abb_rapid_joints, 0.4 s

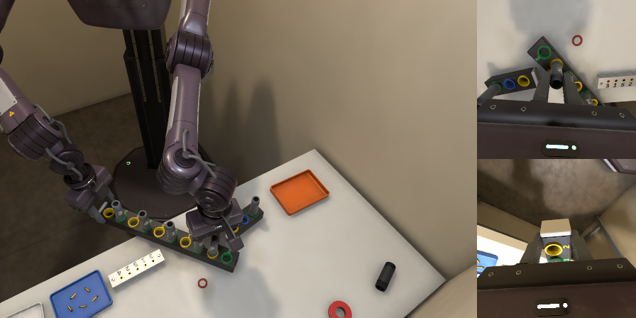R joints 63 14 -81 61 -65 -17 58, 550 -1 31, 8 23 -97, -94 34 0, 45. L joints 67 -3 19 19 70 -71 129, 662 290 109, 1 -1 -100, 39 -92 1, 20. Torso joints 816. Camera 1006 301 820, -64 5 -77, -1 100 7
T_ROB_R: MoveAbsJ [62.7,13.6,-80.8,61.2,-65.1,-17.1,58.0], vmax, fine, tool0;
T_ROB_R: g_MoveTo 44.9;
T_ROB_L: MoveAbsJ [66.6,-3.2,19.1,18.5,69.7,-70.6,129.4], vmax, fine, tool0;
T_ROB_L: g_MoveTo 20.1;
Set_torso [816.3];

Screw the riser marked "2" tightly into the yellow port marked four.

T_ROB_R: MoveAbsJ [62.7,13.4,-80.9,60.9,-65.2,-17.1,58.1], vmax, fine, tool0;
T_ROB_R: g_MoveTo 34.8;
T_ROB_L: MoveAbsJ [66.3,-3.1,19.6,18.0,67.9,-69.9,131.1], vmax, fine, tool0;
T_ROB_L: g_MoveTo 0.4;
